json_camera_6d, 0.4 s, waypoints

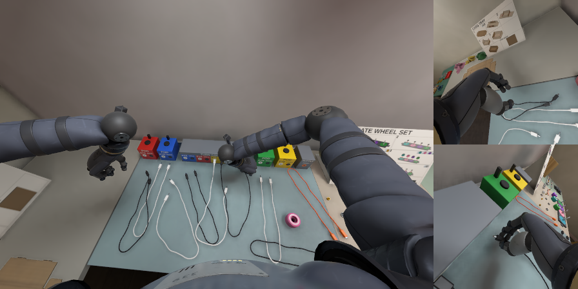R 140 128 723, -1 60 80, 99 -11 9, 6, tips 15 36 124, 24 57 126, 6 57 125, -10 43 56, -22 42 51. L -343 86 497, -1 60 80, 96 -22 18, 24, tips 15 -27 124, 23 -66 125, 6 -67 125, -10 -40 66, -21 -39 60. Base. Head -7 50. Camera 680, 0 -64 -77
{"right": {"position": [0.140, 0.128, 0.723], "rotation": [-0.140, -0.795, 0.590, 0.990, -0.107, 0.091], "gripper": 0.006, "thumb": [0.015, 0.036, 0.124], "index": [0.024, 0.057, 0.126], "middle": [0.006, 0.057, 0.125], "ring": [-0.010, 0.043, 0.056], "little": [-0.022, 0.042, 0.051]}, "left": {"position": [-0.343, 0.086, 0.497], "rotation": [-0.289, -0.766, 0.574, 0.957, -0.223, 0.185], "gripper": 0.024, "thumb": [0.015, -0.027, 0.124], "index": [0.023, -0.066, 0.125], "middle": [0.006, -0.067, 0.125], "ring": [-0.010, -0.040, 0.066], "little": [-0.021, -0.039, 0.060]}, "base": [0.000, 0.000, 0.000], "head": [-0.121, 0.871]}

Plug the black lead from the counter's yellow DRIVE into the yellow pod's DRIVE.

{"right": {"position": [0.149, 0.112, 0.681], "rotation": [-0.152, -0.794, 0.589, 0.988, -0.117, 0.098], "gripper": 0.000, "thumb": [0.017, 0.054, 0.118], "index": [0.022, 0.047, 0.122], "middle": [0.005, 0.049, 0.121], "ring": [-0.011, 0.043, 0.056], "little": [-0.022, 0.042, 0.051]}, "left": {"position": [-0.343, 0.086, 0.496], "rotation": [-0.291, -0.764, 0.575, 0.957, -0.232, 0.176], "gripper": 0.025, "thumb": [0.015, -0.027, 0.124], "index": [0.024, -0.067, 0.125], "middle": [0.006, -0.067, 0.125], "ring": [-0.010, -0.040, 0.066], "little": [-0.021, -0.038, 0.060]}, "base": [0.001, 0.000, 0.001], "head": [-0.121, 0.872]}
